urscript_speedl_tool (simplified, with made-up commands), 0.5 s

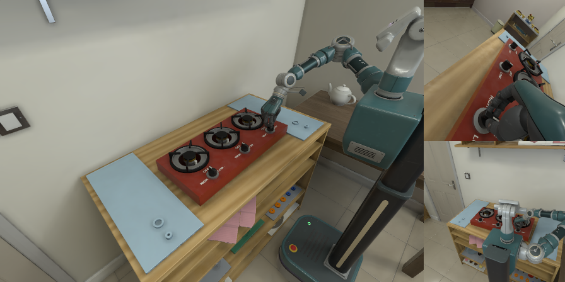R 273 596 893, -1 100 0, -70 0 -71, 7, tips 15 35 124, 23 56 125, 6 57 125, -10 41 57, -22 41 52. Base. Camera 1558, -2 61 79, 100 4 0

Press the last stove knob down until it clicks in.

speedl(in_tool([0.001, 0.000, 0.011, 0.00, 0.00, 0.00]), a=5)
rq_move(255)
set_thumb([0.000, 0.000, 0.000])
set_index([0.000, 0.000, 0.000])
set_middle([0.000, 0.000, 0.000])
set_ring([-0.002, 0.005, -0.004])
set_little([0.000, 0.000, 0.000])
set_base([0.000, 0.000, 0.000])
